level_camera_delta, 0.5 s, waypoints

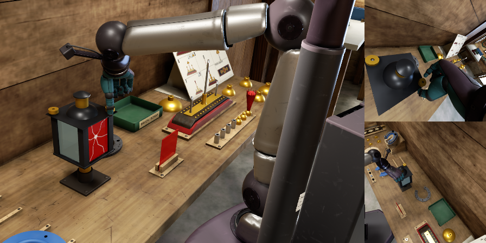R -149 433 889, 0 100 0, -10 -1 99, 22, tips 15 21 125, 16 72 125, 6 44 74, -10 40 66, -22 39 60. Camera 665, 4 46 89, 100 -8 0

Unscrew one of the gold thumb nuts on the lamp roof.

R498501501500500500488t500509499i499493500m500500499r500500499l501500499
